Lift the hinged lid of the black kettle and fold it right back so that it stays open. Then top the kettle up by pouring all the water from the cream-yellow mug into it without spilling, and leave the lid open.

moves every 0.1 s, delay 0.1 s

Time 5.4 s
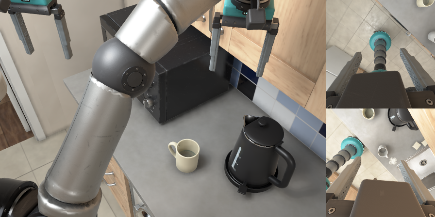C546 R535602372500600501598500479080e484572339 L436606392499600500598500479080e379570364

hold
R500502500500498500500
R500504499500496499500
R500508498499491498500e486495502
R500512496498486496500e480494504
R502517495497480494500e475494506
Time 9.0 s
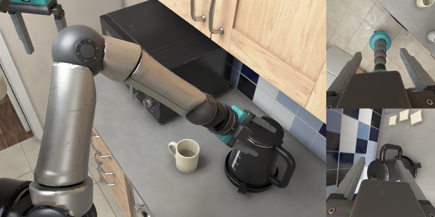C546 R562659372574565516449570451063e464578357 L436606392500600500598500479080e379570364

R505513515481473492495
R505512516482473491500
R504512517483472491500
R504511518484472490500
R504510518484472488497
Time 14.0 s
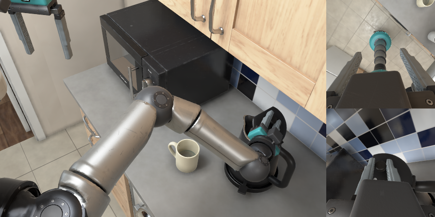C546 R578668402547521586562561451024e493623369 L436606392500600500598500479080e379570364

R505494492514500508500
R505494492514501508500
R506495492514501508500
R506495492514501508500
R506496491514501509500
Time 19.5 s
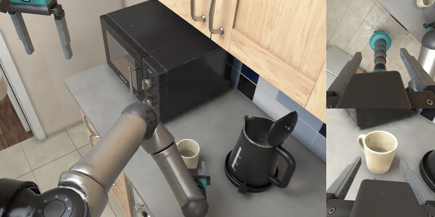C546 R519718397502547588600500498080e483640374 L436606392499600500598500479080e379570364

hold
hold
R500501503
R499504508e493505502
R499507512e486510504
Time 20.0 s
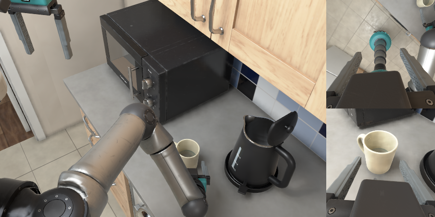C546 R519719399502547588600500497080e482641374 L436606392500600500598500479080e379570364

R499508514e483512504
R499508515e484512503
R500508515e485512502
R501508514e486513501
R501508514e487513500
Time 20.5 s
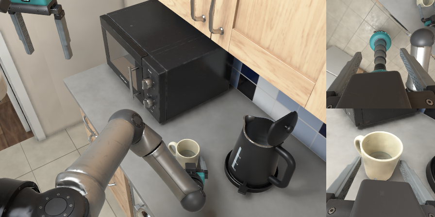C546 R519723406502547588600500498080e475647376 L436606392500600500598500479080e379570364

R500508514e489513499
R500507512e489511499
R500505509e491509499
R501503506e493507499
R500502503
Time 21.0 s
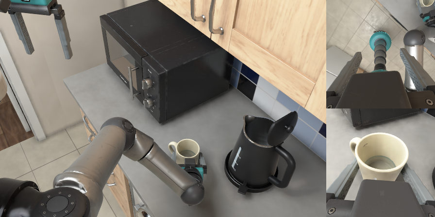C546 R519726413502547588600500498080e469654375 L436606392499600500598500479080e379570364

hold
hold
R500500500500501500460
R500500500500500500460
R500500500500500500460
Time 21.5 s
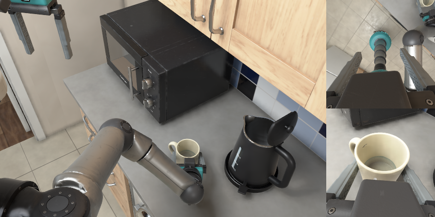C546 R519727413503547588600500497078e468655375 L436606392500600500598500479080e379570364

R501500500500500500490
R501500500500500500490
R501500500500500500490
hold
hold
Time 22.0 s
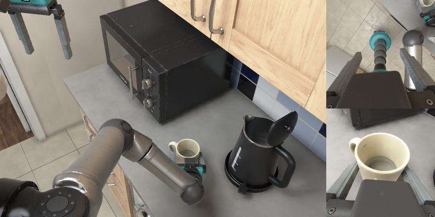C546 R519727413502547588600500498078e468655375 L436606392500600500598500479080e379570364

hold
hold
R500496500
R501492500e492498502
R502485504500502500500e489497503
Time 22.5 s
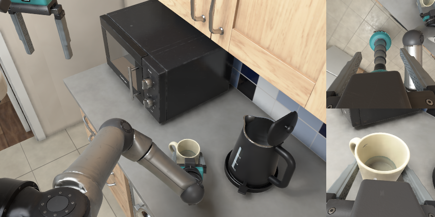C546 R519726413502547588600500497078e468655375 L436606392499600500598500479080e379570364

R504480507500505500500
R510472512501508500500
R514468517501511500500
R518467522500515500500
R519467526500517500500e486466507
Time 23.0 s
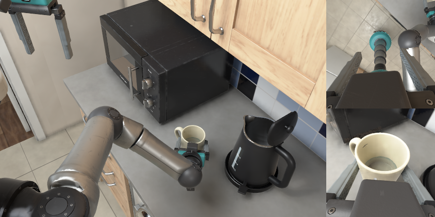C546 R525713420516547587598500482078e462647378 L436606392499600500598501479080e379570364

R520466526500518500500e486466505
R521466526500518500500e486469503
R521466525500518499500e488473501 Le499498500
R521466524501519499500e492477500
R521468521502519500500
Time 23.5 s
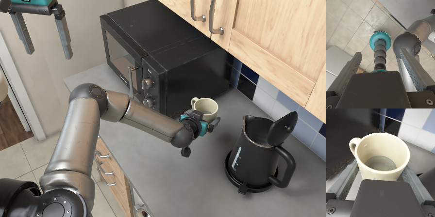C546 R536695434545547576586500449078e454630380 L436605392499600500598501478080e380570364

R522474516502518501500
R524478510503517502500
R526482504504517503500
R526486500505517503500
R526487498506517503500
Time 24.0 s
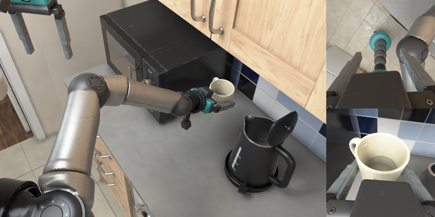C546 R550683440566546559564506423078e456622380 L436606392500600500598500479080e379570364

R526488496506517503500
R525489496505517503500
R522490497505515503500
R518491497505512503500
R513493497503508502500
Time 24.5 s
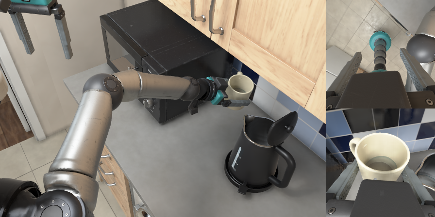C546 R564677438579546540536518409078e464622379 L436606392500600500598500479080e379570364

R508495499502505501500
R504497500501503500500
hold
hold
hold
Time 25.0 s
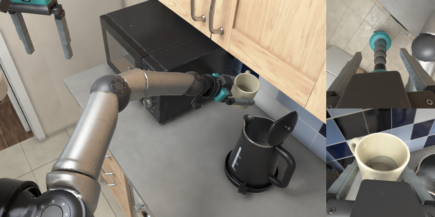C546 R567676438581546535529521407078e468623379 L436606392500600500598500479080e379570364

R500497499503500500500
R501496497506500501500
R501493495510500503500
R502491493514500505500
R503491491516500505500
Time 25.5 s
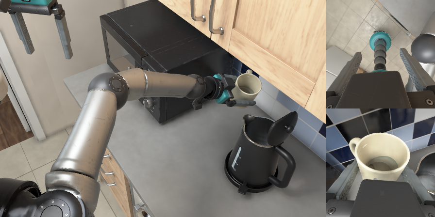C546 R567674436580544541528533410078e467621379 L436606392499600500598500479080e379570364

R504491489516500505500e506484496
R504490488516500505500
R504489487517500505500
R504490486517501506500
R504492487516500505500e508492496
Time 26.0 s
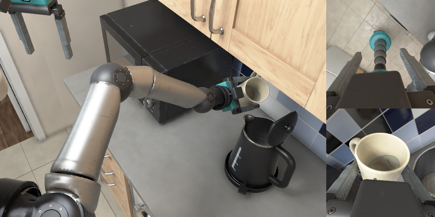C546 R570669429576537554524562425078e470612376 L436606392499600500598500479080e379570364

R503496491515500505500e505500499
R502500495514500505500e503506501
R501500498514500504500e503512503
R500501498514501504500e500512503
R500499498514501504500e500512503
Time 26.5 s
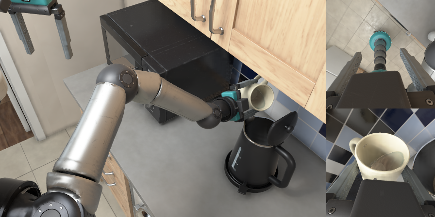C546 R571668426573527563517582446078e473613376 L436606392500600500598500479080e379570364

R500497498514500504500e500512503
R500497498513500504500e499512503
R501497497513500504500e500511502
R501498497514500504500e501514502
R502498496514500504500e500515502
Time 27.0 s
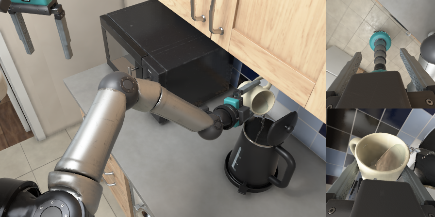C546 R571667425571515569510594469078e473619377 L436606392500600500598500479080e379570364

R501498496514500504500e499515502
R501498496514501504500e501512501
R501498495514501505500e503509500
R502497494513500505500e503510500
R502497493513500504500e503512500
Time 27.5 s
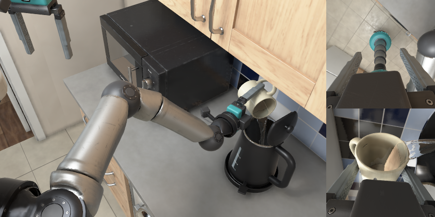C546 R572667423570503571501600495078e474626378 L436606392500600500598500479080e379570364

R502496494514500504500e504508499
R502495494514500504500e502509500
R502493494513500504500e499510500
R501494494513500504500e500508500
R502495494512500504500e502506499
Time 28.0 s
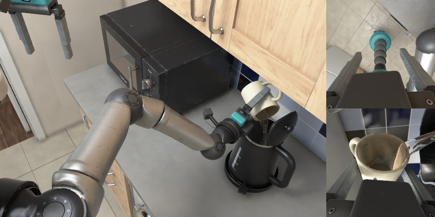C546 R573664419570490570493598520078e475632377 L436606392499600500598500479080e379570364

R502496494509500503500e499508500
R501496496506500501500
hold
R500499500501500500500
hold
